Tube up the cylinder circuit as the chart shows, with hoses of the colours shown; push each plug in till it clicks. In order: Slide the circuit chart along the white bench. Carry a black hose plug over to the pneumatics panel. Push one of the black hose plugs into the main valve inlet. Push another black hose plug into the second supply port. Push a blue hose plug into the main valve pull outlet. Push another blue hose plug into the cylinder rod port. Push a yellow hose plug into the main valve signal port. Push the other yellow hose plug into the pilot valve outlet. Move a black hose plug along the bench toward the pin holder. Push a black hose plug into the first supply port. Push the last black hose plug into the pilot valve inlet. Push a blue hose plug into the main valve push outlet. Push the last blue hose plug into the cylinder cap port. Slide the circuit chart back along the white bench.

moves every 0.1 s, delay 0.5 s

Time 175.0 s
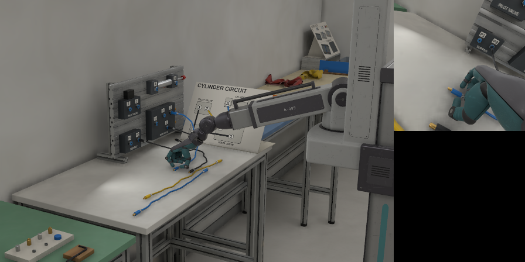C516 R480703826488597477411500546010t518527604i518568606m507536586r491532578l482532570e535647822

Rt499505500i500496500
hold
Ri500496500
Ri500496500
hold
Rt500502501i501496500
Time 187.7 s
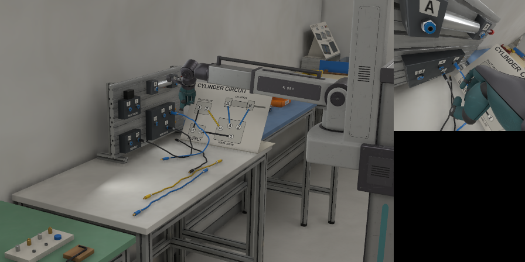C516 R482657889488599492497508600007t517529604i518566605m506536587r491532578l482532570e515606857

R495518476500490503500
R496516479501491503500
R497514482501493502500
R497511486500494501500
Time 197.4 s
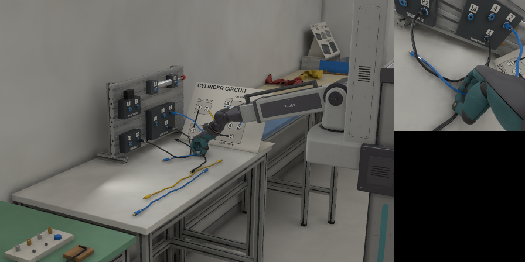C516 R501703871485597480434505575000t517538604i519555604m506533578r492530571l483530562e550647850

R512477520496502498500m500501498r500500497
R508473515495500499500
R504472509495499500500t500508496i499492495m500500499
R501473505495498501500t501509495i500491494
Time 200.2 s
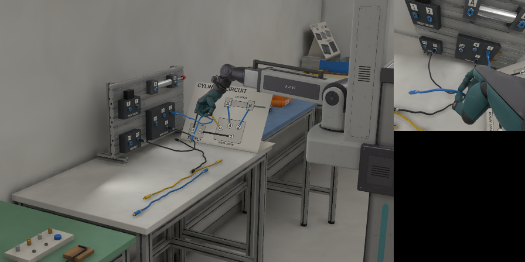C516 R508660871494589455422523557000t518538604i520555603m507532570r492529564l483531557e554611865

R501534500506502500500
R504532505506501500500
R505529507506500500500
R504526507506500500500
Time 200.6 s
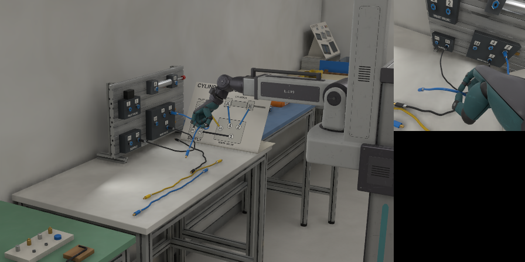C516 R504671861494591458418520554000t518538604i520555603m507532570r492529564l483531557e552620856

R503522506506500500500
R503519506505500499500
R504517506505500499500
R503515505505500500500
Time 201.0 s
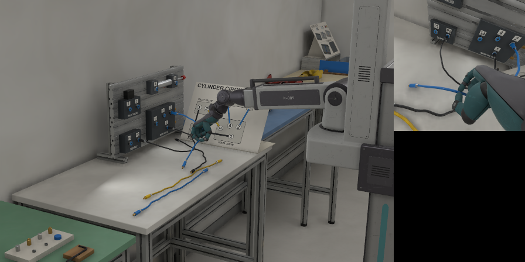C516 R504686860492594466419514557000t518538604i520555603m507532570r492529564l483531557e553632851

R502512503504500500500
R501506502
hold
hold
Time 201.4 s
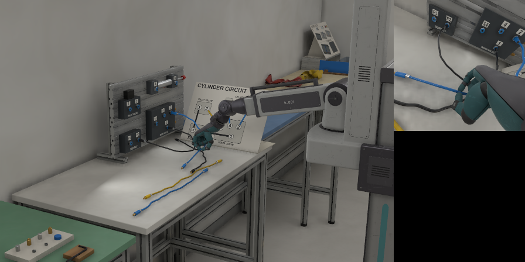C516 R506696863493596474419510558000t518538604i520555603m507532570r492529564l483531557e554640850

hold
R499501501500504500500
R499501501500507500500
R499501500500509500500
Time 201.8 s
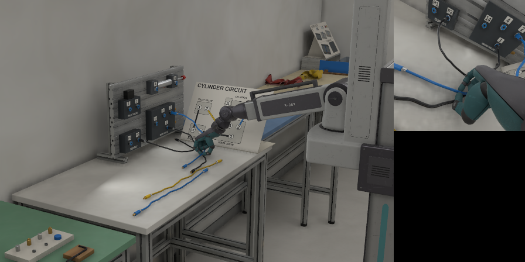C516 R507701865493598479419507559000t518538604i520555603m507532570r492529564l483531557e555644849

R499502500500509500500
R499502501500508500500
R499501501500507500500
hold
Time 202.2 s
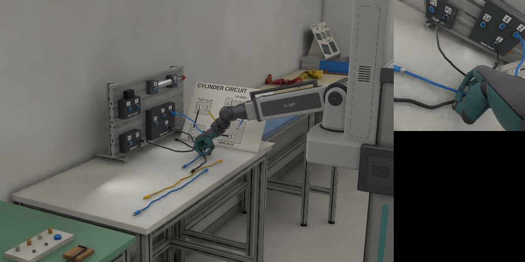C516 R507701865492598480422507562000t518538604i520555603m507532570r492529564l483531557e555644849

hold
hold
Rt501508495i501492494m500500501r499500500l500500502
Rt500501498i500500498m500501508r499501505l500501504
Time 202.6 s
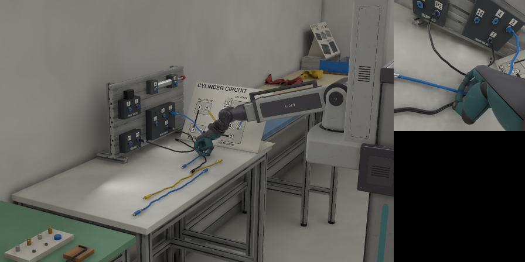C516 R507702865490598481430507571000t518538604i520555603m507532570r492529564l483531557e554645846

Rt500492500i498510501m500503513r499502512l500501510
Rt500489502i498513502m499504511
Rt500488503i497513503m500501505r500501506
Rt500494501i499506501m500501503r500501503
Rt500498499m500501503r500501503l500500504
Rl500501504
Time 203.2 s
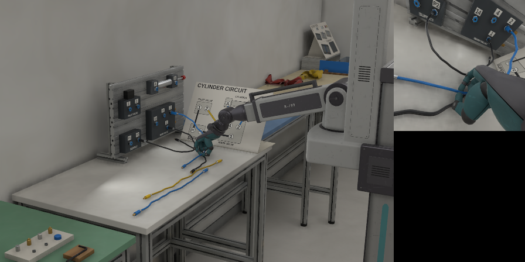C516 R506702865489598481432506573000t518538603i520556603m507533574r492529567l482531559e554645845

Rt500501499m500501502l500501502
Rm500500502l500501502
hold
Rl500500501
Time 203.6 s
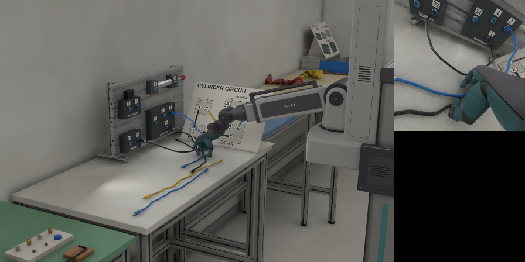C516 R506702865489598481432506573011t518526605i517569605m507535583r491531576l482532567e554645845

Rl500500501
R499501500
R499501499 B500498500
R498500497 B500496500
R498500496 B501495500
R498500495 B501494500
R496500493 B501492500
R496500491 B501490500
